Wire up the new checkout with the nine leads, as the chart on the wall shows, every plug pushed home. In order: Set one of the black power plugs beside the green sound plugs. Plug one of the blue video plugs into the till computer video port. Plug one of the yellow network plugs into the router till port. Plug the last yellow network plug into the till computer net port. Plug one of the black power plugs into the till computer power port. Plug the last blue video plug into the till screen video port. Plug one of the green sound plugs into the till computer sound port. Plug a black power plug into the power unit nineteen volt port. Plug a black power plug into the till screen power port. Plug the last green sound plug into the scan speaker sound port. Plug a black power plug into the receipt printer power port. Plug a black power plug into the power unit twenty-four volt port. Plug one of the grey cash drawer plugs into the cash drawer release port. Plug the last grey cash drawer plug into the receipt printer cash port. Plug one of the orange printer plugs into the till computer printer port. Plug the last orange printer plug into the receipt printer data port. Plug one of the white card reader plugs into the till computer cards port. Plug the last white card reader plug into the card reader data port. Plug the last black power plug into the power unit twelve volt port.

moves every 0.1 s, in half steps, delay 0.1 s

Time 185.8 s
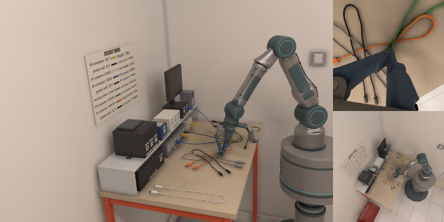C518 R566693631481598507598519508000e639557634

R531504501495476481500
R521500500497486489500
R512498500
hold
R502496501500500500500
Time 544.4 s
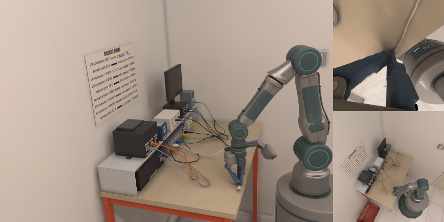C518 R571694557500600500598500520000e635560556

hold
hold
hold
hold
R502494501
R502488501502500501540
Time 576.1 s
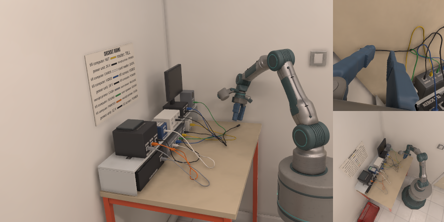C518 R599680719470594481420465451034e647576652

R496498511496558511500
R496508511499550511500
R497516505501534507500
R501518503500520504500
R500512500
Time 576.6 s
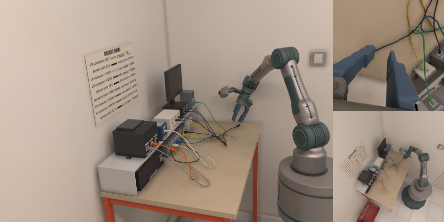C518 R598682722458590492411457486034e650574650

hold
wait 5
R499496497
hold
hold
hold
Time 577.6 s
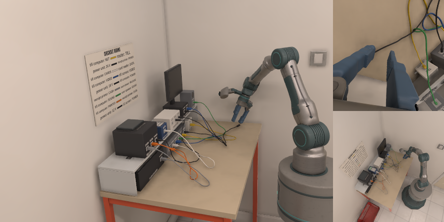C518 R598683722458590493411457486034e650574650

R503496499500508500500
R503494499500518500500
R503492502500534500500
R504488505500550500500
R508486507503560499500
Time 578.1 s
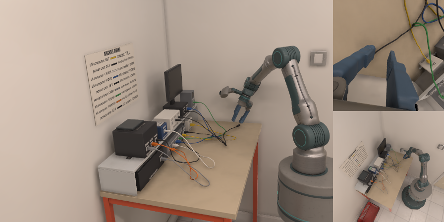C518 R599682723457590502410457507034e651571646

R510484508503564499500
R510486508500566500500
R509488509500566500500
R508496507501560498500
R507504504503552499500
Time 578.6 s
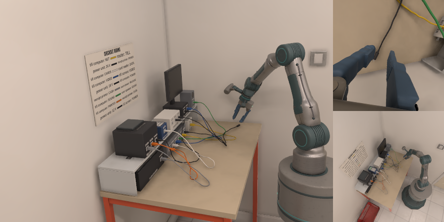C518 R601680725466590526429457555034e652567636

R505512503503536499500
R504516500500522500500
R503512499
hold
hold
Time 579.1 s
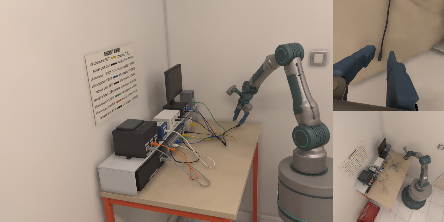C518 R601683726471590532440457567034e650567636

hold
hold
R510494510501496498500
R521492521501492498500
R523496524500492500500
R518500517499494502500
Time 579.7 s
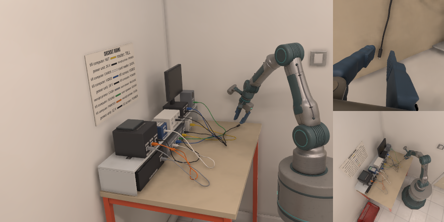C518 R604682730470590531437457565034e651568638

R510502508
hold
hold
hold
R501506498503500499479
R501516498
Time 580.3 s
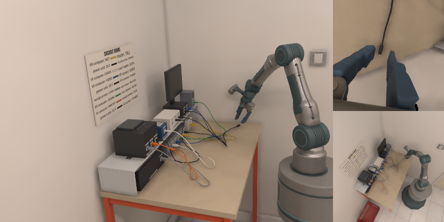C518 R606683731470590530436457564034e651568639

R498532499500500500500
R498540499
R500540500
R501530498
R501522498
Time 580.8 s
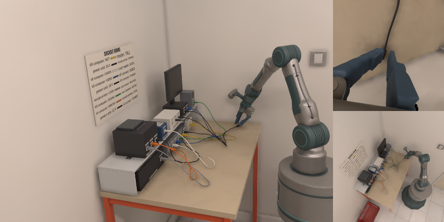C518 R605692731470590530436457564013e649571645

R501516498
R501510498
hold
R498508499
hold
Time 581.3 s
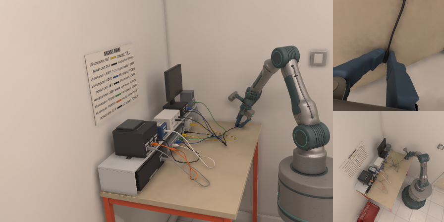C518 R605695731470590530436457564011e649572646

hold
R498508499502498501497
hold
hold
hold
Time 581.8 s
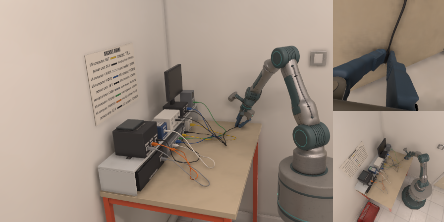C518 R605695731470590530436457563008e649572646

hold
hold
hold
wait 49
R499504497
R499500497
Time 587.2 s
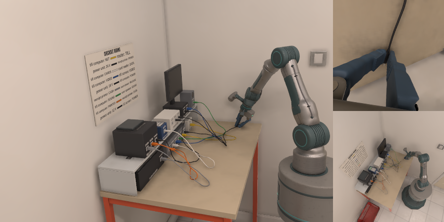C518 R605695732470590531436457563008e649572646

R498490495498500499500
R497474494498498499500
R494450490498494499500
R491432483497490496500
R487422474495480493500
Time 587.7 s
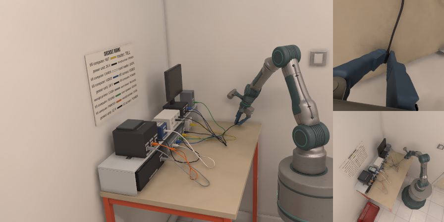C518 R603685729470591527431460560008e650569641

R483418468493468492500
R485420462492458489500
R484422455492450486500
R484428455492444486500
R486436456493442487500
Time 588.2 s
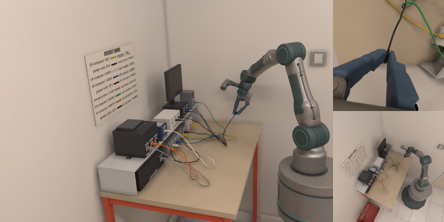C518 R600667720473596511410471533008e651566633

R491446463495442488500
R495456468497442489500
R497466473498440492500
R499472477499440493500
R500474479501440494500
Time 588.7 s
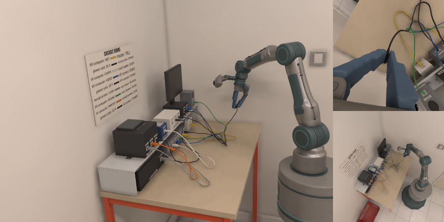C518 R598656712481598496405481477008e650566633

R501476478501442494500
R501476478501442494500
R500474479501442494500
R502476480503442495500
R501478482503442495500
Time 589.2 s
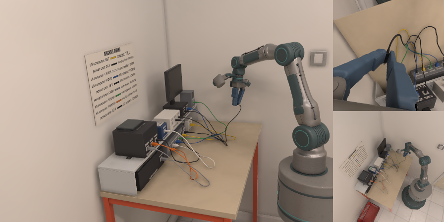C518 R598651708490599491425486435008e649566632

R503480483503442495500
R505486487505442496500
R510492490504442497500
R514498492501442498500
R516504493500442500500
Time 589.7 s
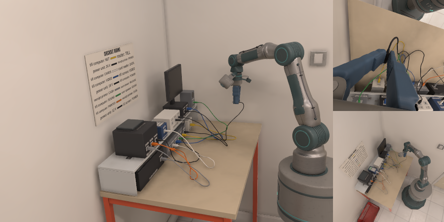C518 R600648705497600491469491405008e648566631

R516508493500442500500
R516506493501442498500
R515506494501442498500
R516506495503440499500
R516508495502440501500
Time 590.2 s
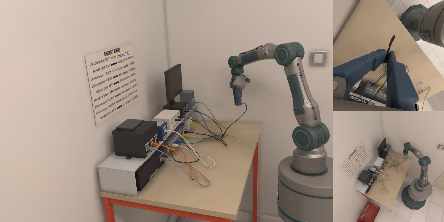C518 R604651705503600492528491404008e648565630

R515506494502442501500
R515506494503444499500
R515504494503446499500
R512504495500452500500
R511504497500464500500
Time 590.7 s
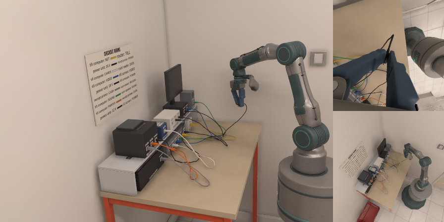C518 R607653704506600495567492426008e650564628

R506502497501476498500
R505498496503488499500
R502498497
R502498497500500500500
hold
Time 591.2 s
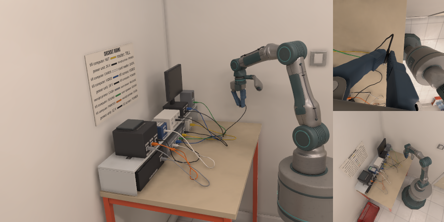C518 R608653704507600496575492434008e650564627

hold
R512514495500494500500
R528536490501488503500
R562584484501474503500
R589622476502462501500
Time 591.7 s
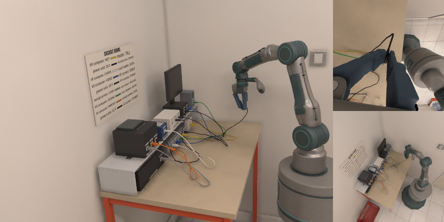C518 R614662702506600496581493442008e652564626

R591632464502460501500
R573614451502466501500
R538578436502478501500
R508546429501490498500
R491524429
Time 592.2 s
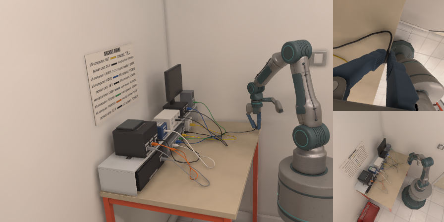C518 R628688689505600498593495464008e655563624

R488516436
R490510453
R493504471
R497502485
hold
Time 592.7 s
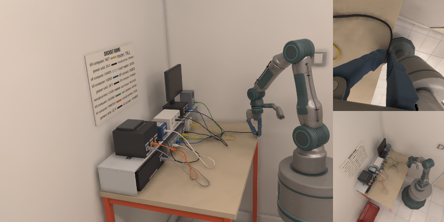C518 R626692679506600499593494464008e655562619

hold
hold
R501500498
R501506498
R501512498
R500516500
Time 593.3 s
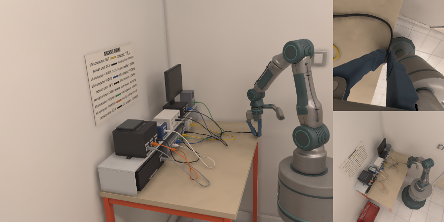C518 R626694679506600498593494464008e654562621

R500514500
R498510499
R496504500
R495500502
hold
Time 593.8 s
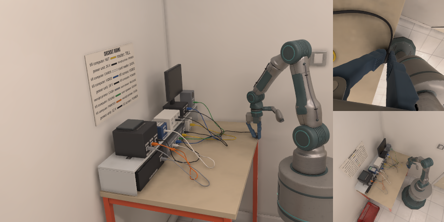C518 R625696679506600498593494464008e653563623

R498498499
hold
hold
R498498499502500501507
hold
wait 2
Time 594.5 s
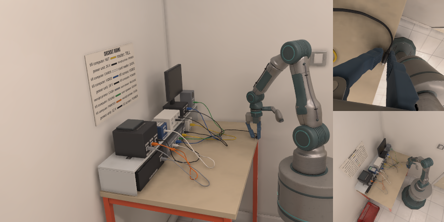C518 R625696679506600498593494464015e653563623

R500500500
R502504505
R504504509
R506502510
R502500508
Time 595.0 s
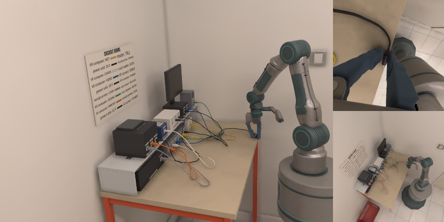C518 R625697681506600499593494464015e653563624

R501498503
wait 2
R501498503
R502498505500500500497
R503500504
R501502503
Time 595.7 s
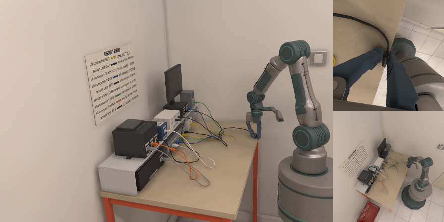C518 R626697682506600498593494464014e652563625

R500502500502500501493
R500502500502500501488
R500500500500500500500
hold
hold
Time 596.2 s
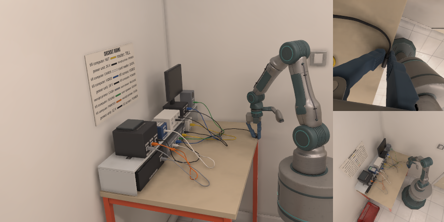C518 R626697682506600498593494464010e652563626

hold
R500492500
R498480499
R493460496502502501500
R483442493502506501500
R463432484500516500500
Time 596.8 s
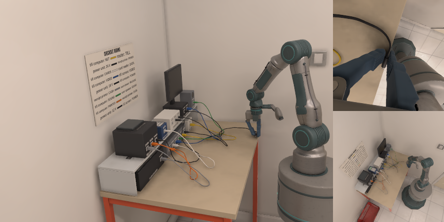C518 R623688682505600499592495461010e654562621

R439432478498526499500
R417432472498536499500
R403432469499540502500
R398434466499542502500
R396434465498544503500
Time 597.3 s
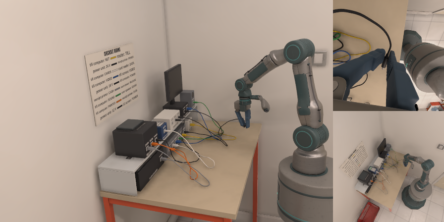C518 R600671675506600497573494432010e653561615

R396434465498544503500
R398434466499544502500
R398434466499544502500
R396434465499544502500
R396438465499544502500
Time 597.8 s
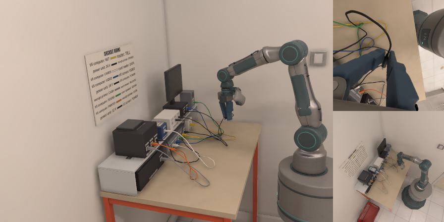C518 R573654666504600496540495409010e645562615

R393444466499544502500
R390460464499546502500
R386474462499546502500
R382488462499548502500
R379498463501548503500
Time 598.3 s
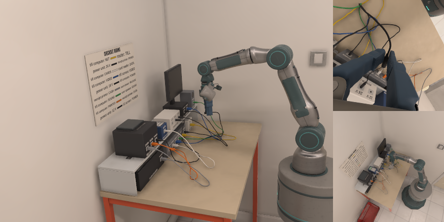C518 R547646658502600495504495400010e629568618

R373514461501550503500
R373526461500550504500
R389540473500542504500
R415546487501530503500
R451536498
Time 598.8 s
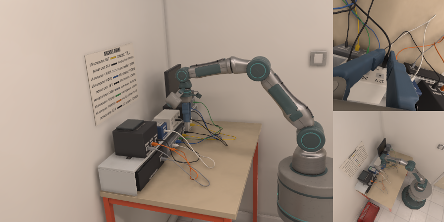C518 R517654651500600496466496406010e606581621

R477522503499504502500
hold
R503502504
hold
hold
hold
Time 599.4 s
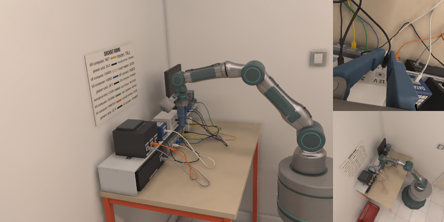C518 R514657651499600495464495407010e604583622

hold
hold
R503498502
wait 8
R499496502
R494496503
